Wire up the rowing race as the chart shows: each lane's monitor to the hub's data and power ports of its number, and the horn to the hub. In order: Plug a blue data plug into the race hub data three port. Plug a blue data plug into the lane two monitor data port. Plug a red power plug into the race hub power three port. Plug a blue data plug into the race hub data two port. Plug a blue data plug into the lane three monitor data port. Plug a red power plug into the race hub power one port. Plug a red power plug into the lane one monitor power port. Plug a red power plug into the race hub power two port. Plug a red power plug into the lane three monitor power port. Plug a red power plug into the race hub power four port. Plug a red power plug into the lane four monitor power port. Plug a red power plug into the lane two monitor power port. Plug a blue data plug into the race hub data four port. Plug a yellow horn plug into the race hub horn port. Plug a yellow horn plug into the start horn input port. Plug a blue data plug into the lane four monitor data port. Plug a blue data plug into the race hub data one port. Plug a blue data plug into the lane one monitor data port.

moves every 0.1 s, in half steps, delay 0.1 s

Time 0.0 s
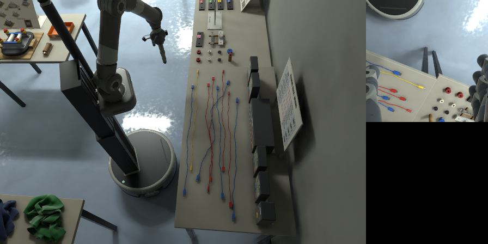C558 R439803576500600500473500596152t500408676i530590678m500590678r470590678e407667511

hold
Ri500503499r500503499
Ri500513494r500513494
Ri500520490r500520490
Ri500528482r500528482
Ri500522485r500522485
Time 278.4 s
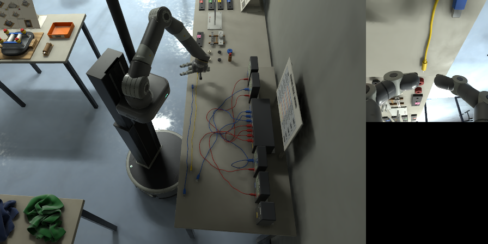C558 R499860578488589544401488498021t500477658i530625657m500521661r470625657e453717544

R498504505
R500500500500500500500
hold
hold
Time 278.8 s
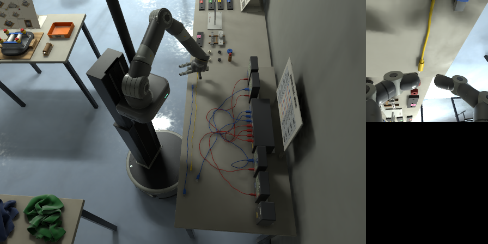C558 R498862580487589544401488496021t500477658i530625657m500521661r470625657e453718545

R501518511500504500500
R501538522500506500500
R501544522500506500500
R502538514
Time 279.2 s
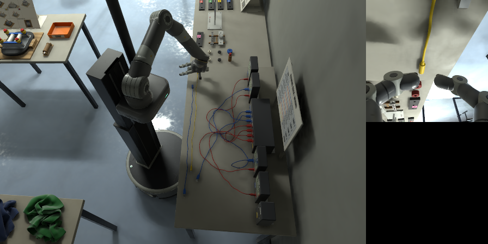C558 R498867583488589544401487499021t500477658i530625657m500521661r470625657e454723546

R501528506
R500522500
R500514500
R500508500
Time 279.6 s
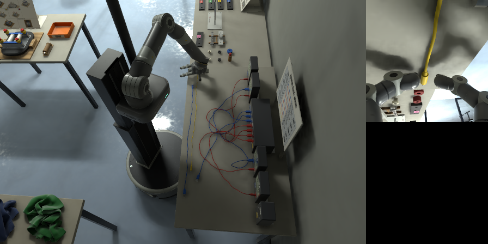C558 R499873584489589544401487500021t500477658i530625657m500521661r470625657e455727547

hold
hold
Rt500505500m500495499
hold
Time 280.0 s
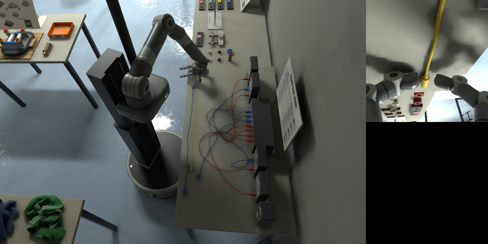C558 R499874584489589544401487500020t500477658i530625657m500520660r470625657e455728547

Rt500505500m500495499
Rt500504500m500495500
Rm500495500
Rt500503500
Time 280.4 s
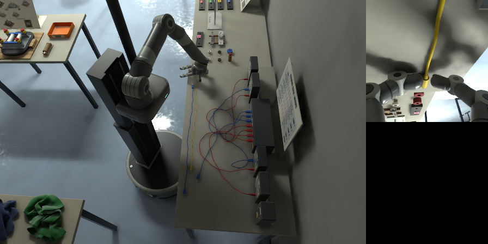C558 R499874584489589544401487500009t500482658i530625657m500515660r470625657e455728547

Rt500504500m500495500
Rt500504500m500495500
Rt500499500m500499500
Rt500504497i500497503m500491495r500498502
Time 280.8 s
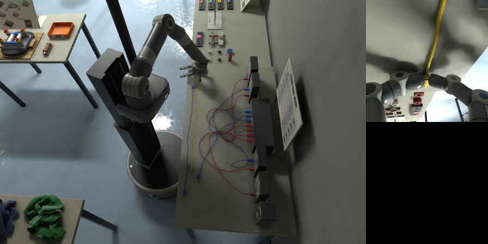C558 R499874584489589544401487500004t500484659i530625657m500512661r470625657e455728547

Rt500509493i500493506m500484489r500494505
Rt500514491i500493506m500479485r500491508
Ri500492506r500492507
R500494500t500515491i500492506m500477485r500492506e490496502
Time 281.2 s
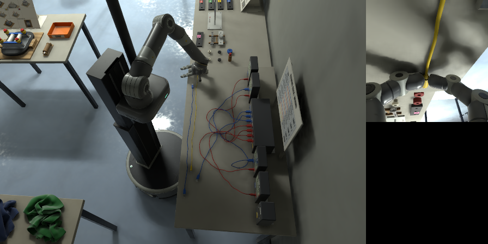C558 R499874584489589544401487500004t500484659i530618663m500511660r470618663e455728547

R500484500i500492506m500478486r500492506
R500470500i500492505r500493505
R499458498t500516489i500492505m500480488
R499450498t500518488i500492505
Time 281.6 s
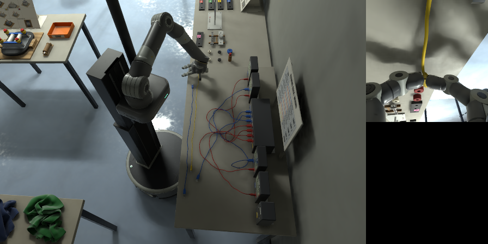C558 R499869584489589544401488500000t500487658i530609669m500504656r470608670e454725547

R500452500t500514491i500492505m500484491
R500470500i500492504e500474491
Re504488494
Ri500496502
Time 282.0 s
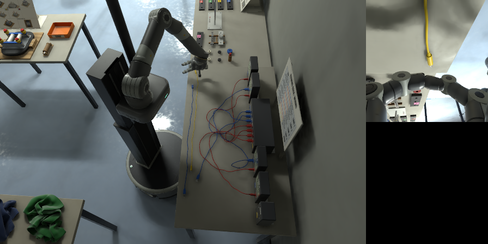C558 R498861584489589544401488500000t500487658i530599674m500505656r470606671e452717545

Ri500496502m500483490
Rt500513491m500484490
R499500489t500509493i500502499m500489493r500505497
R499502474t500499497i500516491m500502499r500510493
R500502476t500489501i500523486m500515503r500516488
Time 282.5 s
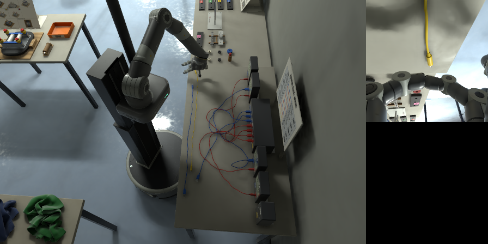C558 R498861583489589544401488500000t500487658i530596676m500505656r470607671e453717544

Rt500487501i500518488m500519504
Rt500490501i500515489m500516504r500509492
Ri500510492m500508502r500505496
Rt500499500m500502501r500505496
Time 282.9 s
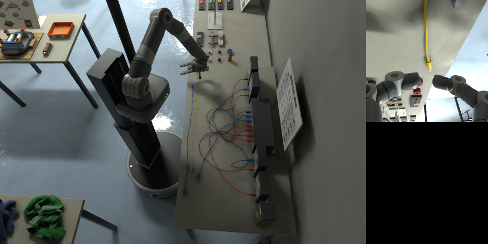C558 R498861580489589544401487500020t500477658i530618663m500521659r470620661e454716543

R496508502499494498500
R494516507499484498500m500499500
R493522512500480500500
R493524512500478500500t500501500
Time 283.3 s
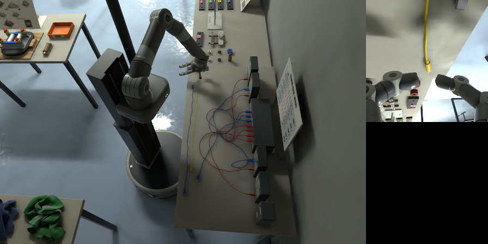C558 R497864581486589543401488492023t500476658i530625657m500522660r470623658e454720545

R492528511500476500500m500499500
R492534511500478500500
R494532510500486500500
R497524504500494500500
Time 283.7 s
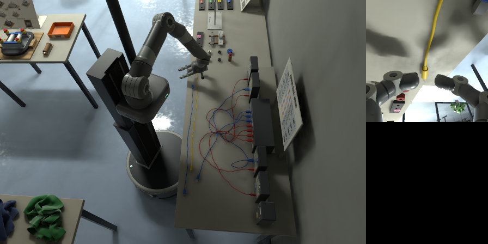C558 R496870584479589540403488477022t500476658i530625657m500522660r470623659e456726546

R500516500
R502510499
hold
hold
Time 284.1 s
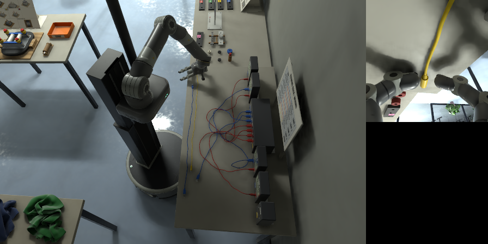C558 R495874584478589539404488474021t500477658i530625657m500521660r470623659e457730546

Rt500501500m500499500
Rt500504500m500495500
hold
Rt500504500m500495500
Rt500504500m500495500
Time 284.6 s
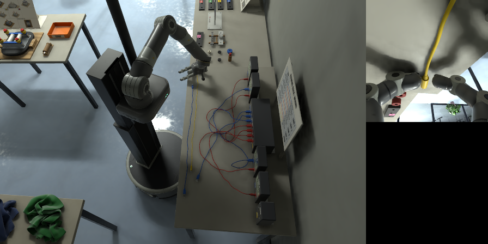C558 R496874584478589539404488474013t500480658i530625657m500517660r470623659e457730546

Rm500495500
Rt500503500m500495500
Rt500504500m500495500
Rt500504500m500495500
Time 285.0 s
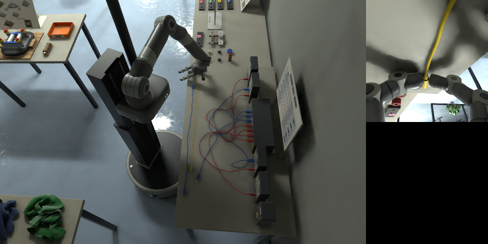C558 R496874584478589539404488474006t500483658i530625657m500512660r470623659e457730546

Rt500500499m500499499
Rt500505496i500498502m500490493r500499500
Rt500510493i500494505m500482488r500496504
Rt500513491i500490508m500478485r500492506
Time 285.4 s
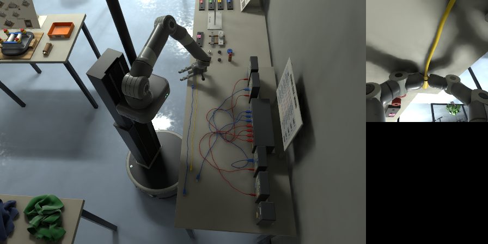C558 R496874584478589539404488474004t500483658i530623659m500511660r470620661e457730546

R500494500m500479486r500492506e495500503
R500486500t500515491i500492506m500478486r500492506
R499474498i500492505r500492505
R499462498i500492505r500492505
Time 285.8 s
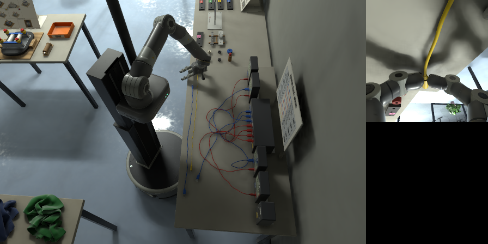C558 R496871584478589539404488475004t500483659i530612667m500510660r470611668e456728546

R498452501i500492505r500494504
R498450501i500492505r500493504
R500464500t500516489i500492505m500480487
Ri500493504r500497501
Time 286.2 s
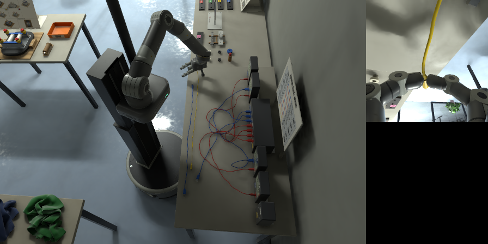C558 R495861584479589540404488475003t500483660i530602673m500509659r470602673e454719545

R500498500r500497501
Rr500497501
Ri500498501m500480488r500495502
Ri500508495r500509495
Ri500513492r500513492
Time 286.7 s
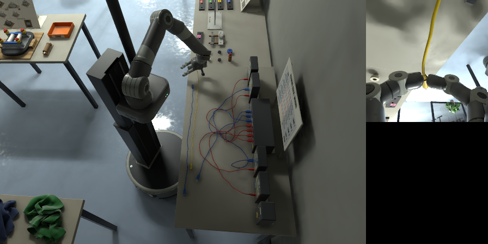C558 R495861584478589539404488474003t500483660i530599675m500509659r470599674e454719545

Ri500513492r500513492
Ri500513492r500513491
Ri500512491r500512491
Ri500512490r500510492
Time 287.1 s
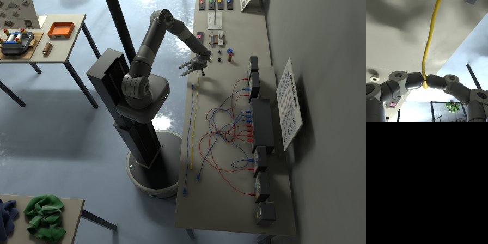C558 R495861584478589539404488474003t500483660i530617663m500509659r470616664e454719545

Ri500505496r500507494
Ri500505496r500504497
hold
hold
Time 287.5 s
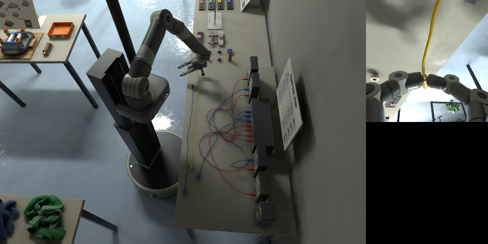C558 R495861584478589539404488474003t500483660i530621660m500509659r470623658e454719545

R500528500
R499556498e511546510
R499554498e510548511
R500536500e505532506
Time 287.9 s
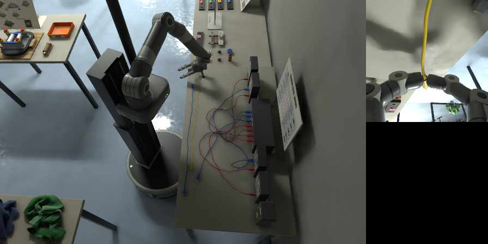C558 R495869584478589539404488474003t500483660i530622659m500509659r470623658e455725546

R500522500
R499514498
R500506500
hold
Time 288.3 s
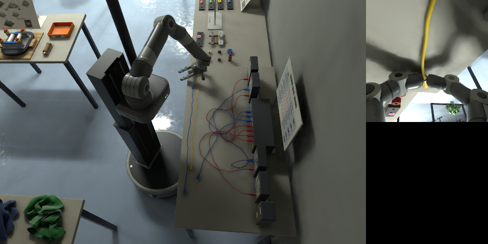C558 R495874584478589539404488474003t500483660i530622659m500509659r470623658e456730547

hold
R499500498t500512492i500503497m500485491r500502498
Rt500504497i500501499m500494497r500501499
Rt500499500i500499500m500501500r500499500
Rt500498500m500502500r500499501
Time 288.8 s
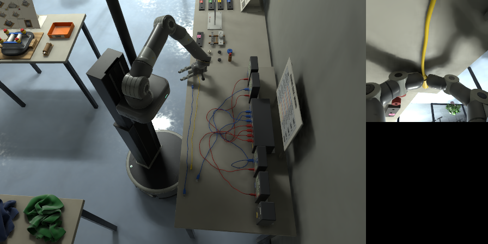C558 R495874584478589539404488474004t500482660i530621660m500509660r470624657e456730547

Rt500496500i500501499m500504500
Rt500494500m500507500
Rt500492499i500505496m500510500r500501500
Rt500493499i500505496
